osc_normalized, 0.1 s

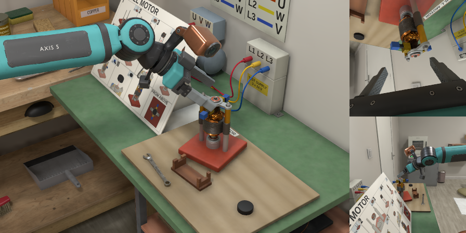R 670 -35 203, 71 -34 -61, 43 90 0, 97. Camera 175 -961 853, 33 76 -56, 92 -40 0

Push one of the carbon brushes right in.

[0.011, 0.011, -0.002, -0.005, -0.006, -0.100, -0.77]
